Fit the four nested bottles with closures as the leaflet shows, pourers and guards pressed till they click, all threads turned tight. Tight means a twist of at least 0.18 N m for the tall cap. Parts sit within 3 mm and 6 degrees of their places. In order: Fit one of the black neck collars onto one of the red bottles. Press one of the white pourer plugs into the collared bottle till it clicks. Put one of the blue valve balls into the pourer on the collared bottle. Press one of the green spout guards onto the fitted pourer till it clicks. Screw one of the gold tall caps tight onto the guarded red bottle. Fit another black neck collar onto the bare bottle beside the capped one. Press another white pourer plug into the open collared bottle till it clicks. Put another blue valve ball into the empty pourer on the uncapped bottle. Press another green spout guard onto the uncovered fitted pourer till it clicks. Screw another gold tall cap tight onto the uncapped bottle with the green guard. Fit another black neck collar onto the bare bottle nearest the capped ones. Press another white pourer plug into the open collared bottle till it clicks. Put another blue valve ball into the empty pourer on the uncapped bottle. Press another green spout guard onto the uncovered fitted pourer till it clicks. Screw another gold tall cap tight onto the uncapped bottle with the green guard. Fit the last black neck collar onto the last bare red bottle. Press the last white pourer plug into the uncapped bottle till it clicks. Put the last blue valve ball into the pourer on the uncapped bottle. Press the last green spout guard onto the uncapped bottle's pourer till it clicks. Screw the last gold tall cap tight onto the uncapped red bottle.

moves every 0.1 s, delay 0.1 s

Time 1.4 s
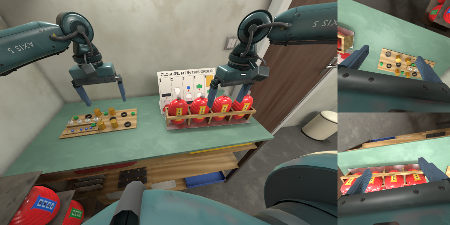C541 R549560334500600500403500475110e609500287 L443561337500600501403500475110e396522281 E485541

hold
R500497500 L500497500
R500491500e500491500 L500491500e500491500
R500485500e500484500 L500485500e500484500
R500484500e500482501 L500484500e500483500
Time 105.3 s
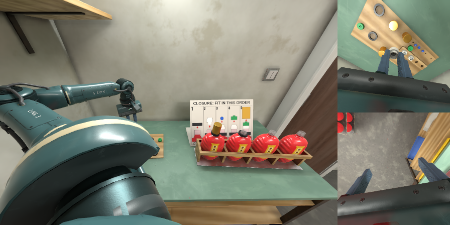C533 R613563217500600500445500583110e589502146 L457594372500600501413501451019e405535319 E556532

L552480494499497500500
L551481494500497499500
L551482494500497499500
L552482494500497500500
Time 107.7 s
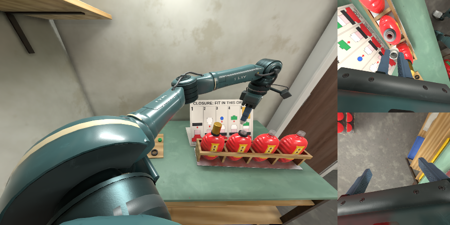C533 R613563217500600501445500583110e589502146 L590576357500600500429500429019e518536342 E556532

L506510500500500500500
L500507501
hold
hold
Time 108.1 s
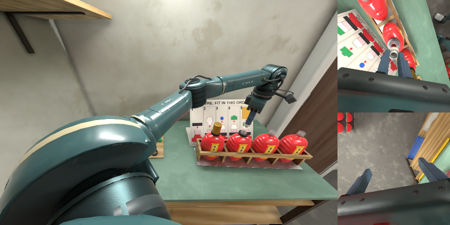C533 R613563217500600500445500583110e589502146 L593580356500600501429501429019e520537341 E556532

hold
L500501500
L500503499
L500505499
L500506500
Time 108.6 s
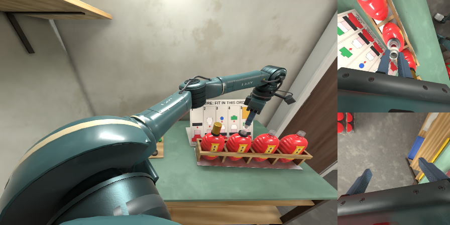C533 R613563217500600501445500583110e589502146 L593581356500600501429501429019e520538341 E556532

L500506501
L500505500
L500505500
L500505500
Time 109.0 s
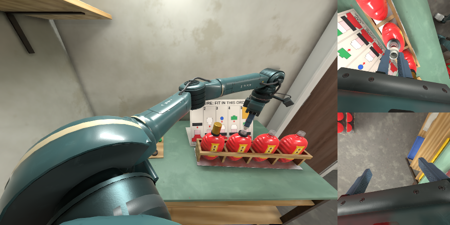C533 R613563217500600501445500583110e589502146 L593583356500600500429501429019e520539341 E556532

L500506500
L500506500
L500506500
L500505500
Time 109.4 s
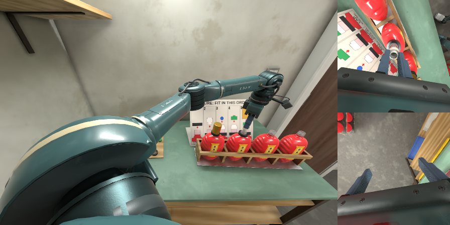C533 R613563217500600501445500583110e589502146 L593586356500600500429501429019e520540341 E556532

L500505500
L500505500
L500504500
L500502500
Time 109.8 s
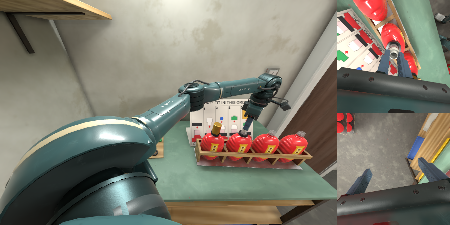C533 R613563217500600501445500583110e589502146 L593588357500600501429501429019e520541342 E556532

L500500500
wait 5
L500501500
L500504500
L500507500
L500510500
L500513500
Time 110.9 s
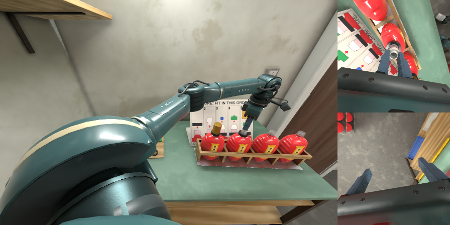C533 R614563217501600501445500583110e589502146 L593588357501600501429501429019e520541342 E556532

L500516500
L500518501
L500519501
L500520500
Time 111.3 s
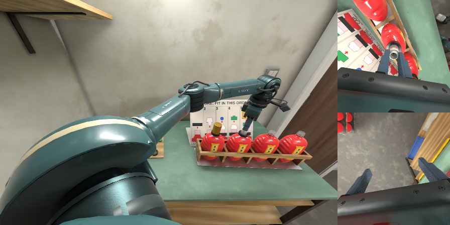C533 R614563217501600501445500583110e590502146 L594588357501600501429502429019e520542342 E556532

L500521500
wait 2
L500513501
L499506501499500501510
L500504500499500501506
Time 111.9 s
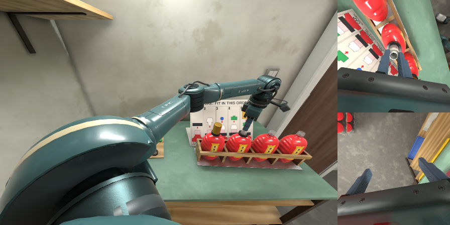C533 R614563217500600501445500583110e589502146 L593588357501600501429501429019e520541342 E556532

hold
hold
L499503500
L499496500
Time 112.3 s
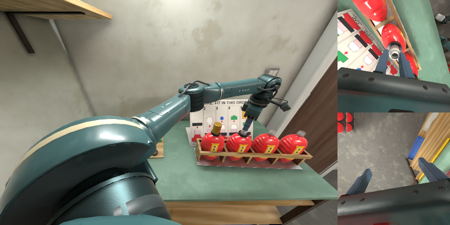C533 R613563217500600501445500583110e589502146 L593588357501600500429501429025e520541342 E556532

L497487501
L483478501
L465475501500499500500
L452480502500498500500
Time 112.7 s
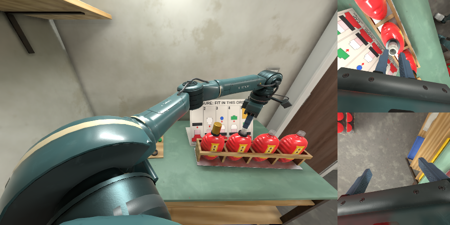C533 R613563217500600501445500583110e589502146 L588582357500600500429501429025e512539346 E556532

L446486502500497500500
L443494501500497500500
L442499501499497500500
L442504502499497501500
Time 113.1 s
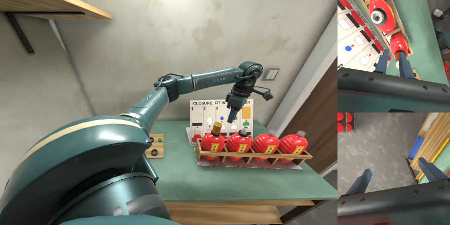C533 R613563217500600501445500583110e589502146 L566577357501600501432502427025e489539356 E556532

L442507502499497501500
L443510501500497501500
L443512501500497501500
L444513501
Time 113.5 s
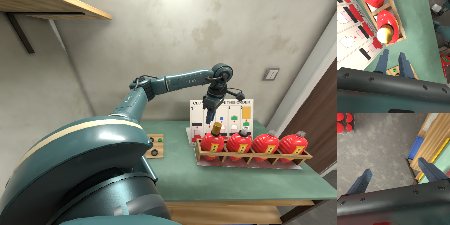C533 R613563217500600501445500583110e589502146 L545579358501600501435501424025e471541358 E556532

L444515502499498500500
L445516502499497500500
L445517501499497501500
L445517501500497501500
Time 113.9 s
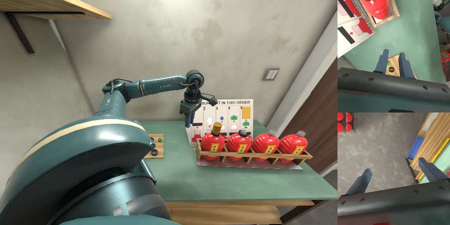C533 R613563217500600501445500583110e589502146 L519586359501600501438501421025e442543351 E556532

L445518502500497500500
L446519502500497500500
L446520501e456496466
L447519501500498501500
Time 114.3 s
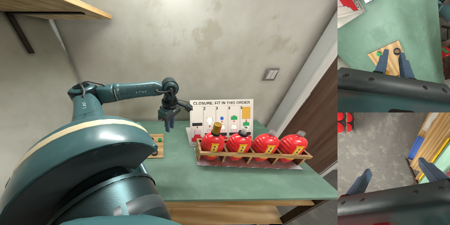C533 R613563217500600501445500583110e589502146 L496594359501600501442501419025e420541338 E556532

L448520502500497500500
L447521502500497500500
L447521501500497500500e472494460
L447521501500497501500e478496463
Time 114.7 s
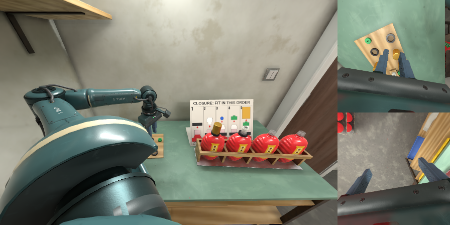C533 R613563217500600501445500583110e589502146 L473603360501600501445501417025e406538321 E556532

L448521502500497501500e482496466
L448522502500497500500e486496469
L448522502500498500500e488496471
L447523501500498500500e490498473
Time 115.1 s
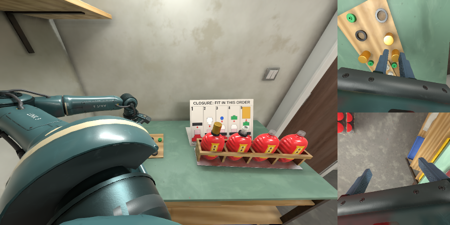C533 R613563217500600501445500583110e589502146 L451612361501600501448501415025e400537307 E556532

L448523501500497500500e493501478
L448523502500497500500e494503481
L449523502500497501500e495505484
L452521502500497501500
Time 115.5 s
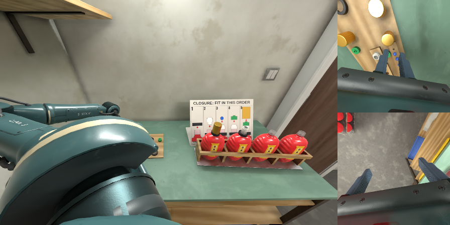C533 R613563217500600501445500583110e589502146 L429622361501600500451501413025e397538299 E556532

L457520501500497500500
L466515501
L476511500
L488506500500499501500
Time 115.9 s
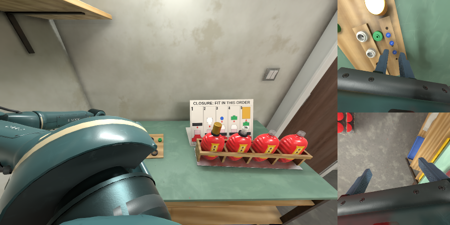C533 R613563217500600501445500583110e589502146 L413630362501600500454501411025e396540297 E556532

hold
hold
hold
hold
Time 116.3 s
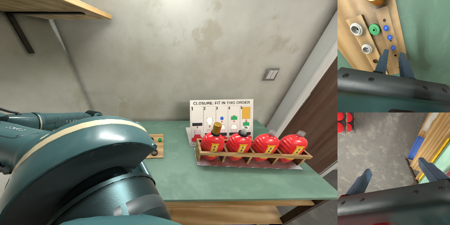C533 R613563217500600501445500583110e589502146 L411631362500600500455500411025e396540297 E556532

L500509501e500508502
L500518501
L500521501
L500518500
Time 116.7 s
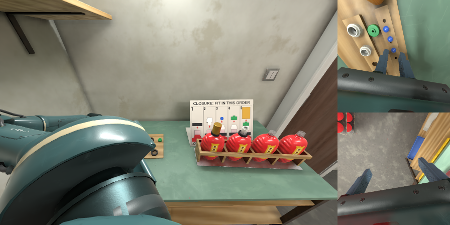C533 R613563217500600501445500583110e589502146 L411637362500600500455500411025e397543299 E556532

L501513500
L500509500
L499505500
L500503500
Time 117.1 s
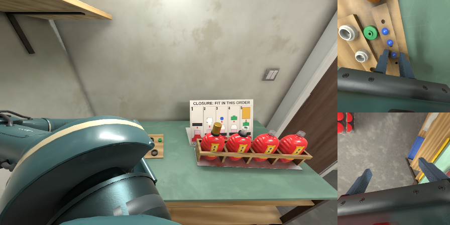C533 R613563217500600501445500583110e589502146 L411641362500600500455500411025e397545300 E556532

hold
hold
L500500500500500500485
hold
hold
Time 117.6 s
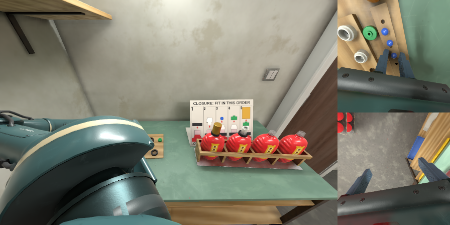C533 R613563217500600501445500583110e589502146 L411642362500600500455500411024e397545300 E556532

hold
hold
hold
L500488500500500500497
L502475500e497491491
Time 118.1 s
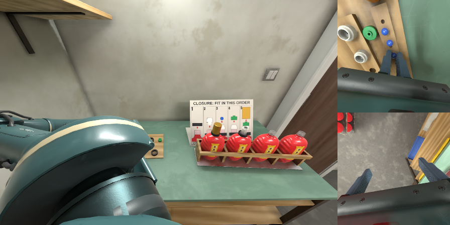C533 R613563217500600501445500583110e589502146 L411641362500600500455500411013e397544300 E556532

L512466499500501500500
L524463499
L534463499500502500500
L540465499500503500500e501488501
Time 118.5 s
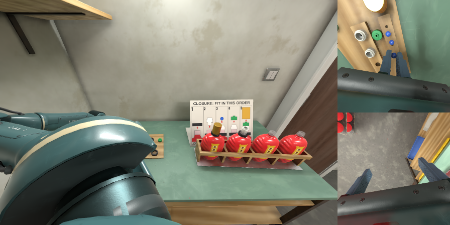C533 R613563217500600501445500583110e589502146 L417627362500600501454500411013e397538297 E556532

L544467499500503500500e502492505
L545470498500503500500e504494511
L546472498500503499500e505497515
L547473499500503499500e506499519
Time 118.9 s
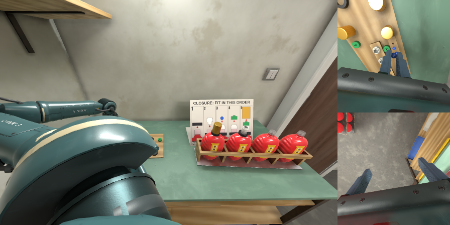C533 R613563217500600500445500583110e589502146 L436612361500600501450501414013e398534301 E556532

L548475499500503500500e508499524
L549477499499503500500e510500528
L550477499499503499500e513502531
L550478499500503499500e515505533
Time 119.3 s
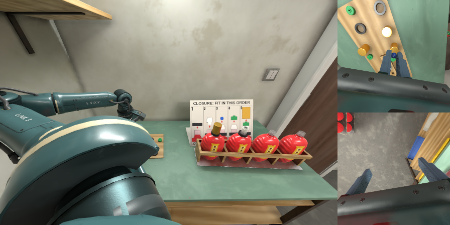C533 R613563217500600500445500583110e589502146 L456602361500600501446500416013e402534312 E556532

L550479498500503500500e518507536
L551481499500503500500
L552482499500503500500
L552483499500503500500
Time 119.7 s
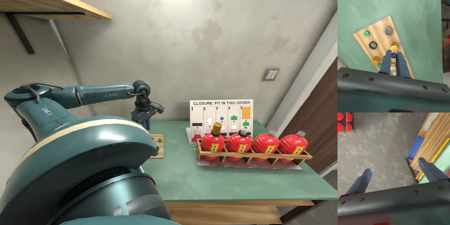C533 R613563217500600501445500583110e589502146 L478593360500600501442501418013e412538329 E556532

L552483498500503500500
L552484498500503499500
L552485499500503499500
L553486499500503500500
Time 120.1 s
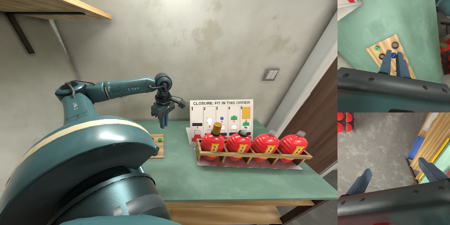C533 R613563217500600500445500583110e589502146 L500586359500600501439501421013e429541345 E556532

L553488499500503500500
L553489499500503500500
L553490498500503500500
L554491498500503499500e554501514
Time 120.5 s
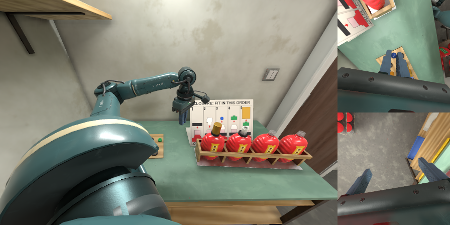C533 R613563217500600500445500583110e589502146 L522581359500600500436500423013e453545355 E556532

L554493499501503499500e554499509
L554493499501503499500e555498505
L554495498500503500500e555498501
L554497498500503500500e553492498
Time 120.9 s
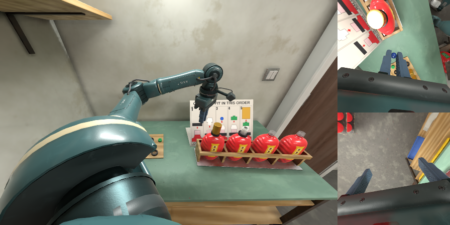C533 R613564217500600500445500583110e589502146 L545578358500600500432500426013e476545357 E556532

Re499500500 L555499498500503500500e551488493
L555500499500503499500
L554502499501503499500
L554505499501503499500
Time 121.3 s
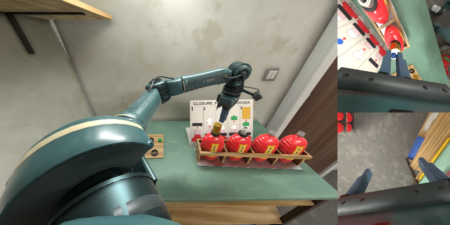C533 R613563217500600500445500583110e589502146 L568577357500600500429500429013e498541353 E556532

L550506499500503499500
L545508499500503499500
L535508500501503499500
L525507501
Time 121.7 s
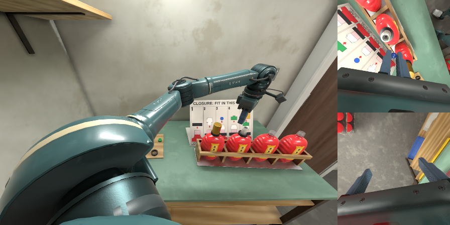C533 R613563217500600500445500583110e589502146 L588580356500600500426500432013e517540343 E556532

L513504501
L504501501500501500500
hold
hold
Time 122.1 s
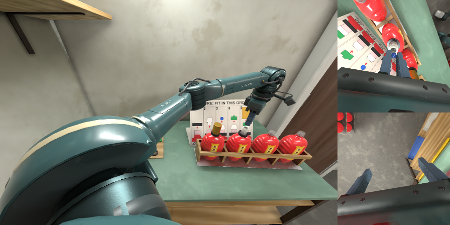C533 R613563217500600500445500583110e589502146 L593581357500600500425500434013e521539340 E556532

L500507500
L500512501
L499513501
L500509500
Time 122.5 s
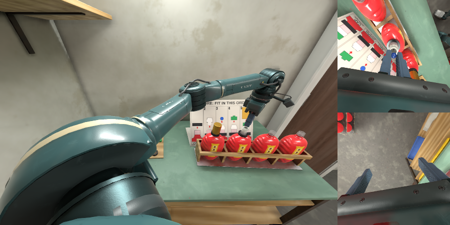C533 R613563217500600501445500583110e589502146 L593584357500600500425500434013e520541341 E556532

L500506500
L500504500500500500513
hold
hold
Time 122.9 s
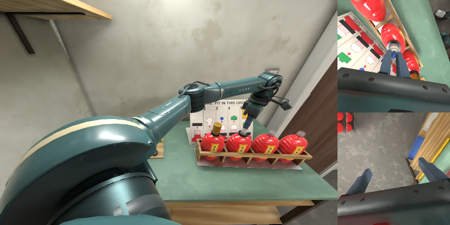C533 R613563217500600501445500583110e589502146 L593587357500600500425500434020e520542341 E556532

hold
L500499500
L500494500
L498488500500500500493
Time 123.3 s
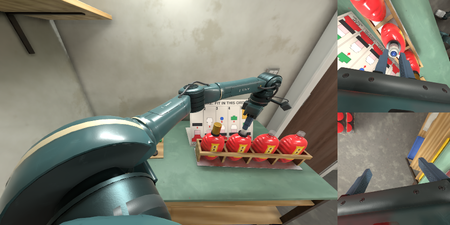C533 R613563217500600501445500583110e589502146 L593586357500600500425500434026e520542341 E556532

L485481503
L468477508
L455479513
L450487513
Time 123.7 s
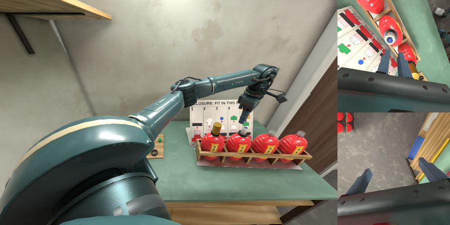C533 R613563217500600501445500583110e589502146 L582577360501600501425501434019e509539348 E556532

L448495513
L448501513
L447506514
L447509513
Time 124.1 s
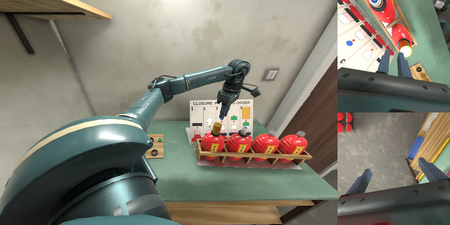C533 R613563217500600501445500583110e589502146 L560577365501600501425501434019e487541356 E556532

L448511513
L449513513
L449515513
L449516513
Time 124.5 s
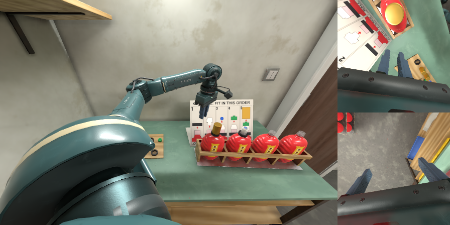C533 R613563217500600501445500583110e589502146 L538582371501600501425501434019e465544357 E556532

L450517513
L451518513
L451519513
L451520513
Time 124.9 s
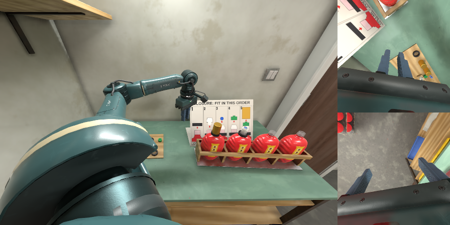C533 R613563217500600501445500583110e589502146 L517590376500600501425501434019e446545353 E556532

L451521512
L451521512
L451521512
L452521513
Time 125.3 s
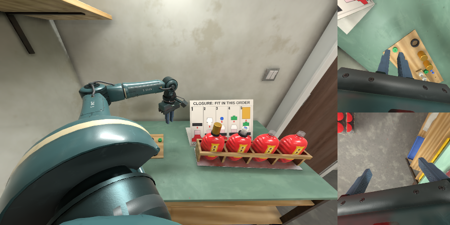C533 R613563217500600501445500583110e589502146 L498598381500600501425501434019e433543347 E556532

L452522513e474495482
L452523512e477497482
L452523512e480497483
L452523512
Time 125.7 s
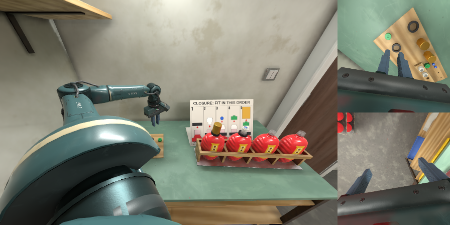C533 R613563217500600501445500583110e589502146 L478607386500600500425500434019e422540339 E556532

L452524513
L453524512
L453524512
L453524512
